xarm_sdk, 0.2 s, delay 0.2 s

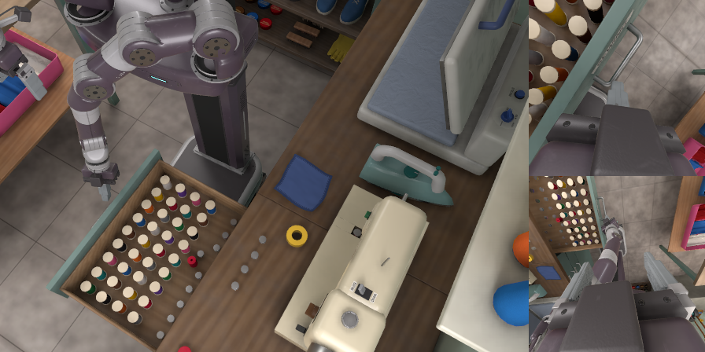R 354 -131 1297, 0 0 -100, 0 -100 0, 94. L 384 -79 782, 38 14 -91, 37 -93 2, 0. Camera 647 612 2099, -38 -19 -91, -46 89 0
right.set_servo_cartesian([354.3, -130.5, 1297.0, -179.9, 0.1, 0.0])
right.set_gripper_position(850)
left.set_servo_cartesian([384.1, -78.9, 781.7, 179.0, -24.0, 22.0])
left.set_gripper_position(0)

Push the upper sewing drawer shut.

right.set_servo_cartesian([354.3, -130.6, 1297.0, -180.0, 0.0, 0.0])
left.set_servo_cartesian([386.1, -53.4, 781.2, 179.2, -24.4, 23.2])
